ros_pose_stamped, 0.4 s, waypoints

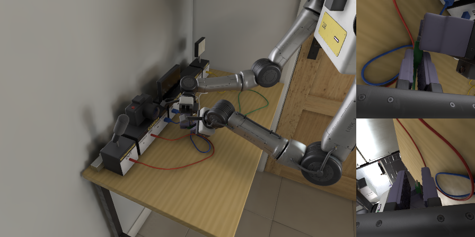R 531 84 865, -4 88 -48, 3 -48 -88, 21. L 487 90 859, 52 -39 -76, 4 -88 48, 11. Base. Camera 413 824 1493, 15 -77 -62, -98 -17 -2
right_pose: {position: {x: 0.5313, y: 0.0837, z: 0.8650}, orientation: {x: -0.860, y: -0.022, z: 0.011, w: 0.510}}
right_gripper: {position: 0.0208}
left_pose: {position: {x: 0.4867, y: 0.0896, z: 0.8589}, orientation: {x: 0.934, y: 0.087, z: 0.256, w: 0.232}}
left_gripper: {position: 0.0109}
base: {forward: 0.0000, left: 0.0000, turn_left: 0.000}

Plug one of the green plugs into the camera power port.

right_pose: {position: {x: 0.5312, y: 0.0775, z: 0.8678}, orientation: {x: -0.860, y: -0.022, z: 0.012, w: 0.510}}
right_gripper: {position: 0.0305}
left_pose: {position: {x: 0.4866, y: 0.0899, z: 0.8589}, orientation: {x: 0.934, y: 0.087, z: 0.256, w: 0.231}}
left_gripper: {position: 0.0001}
base: {forward: -0.0001, left: 0.0000, turn_left: 0.000}
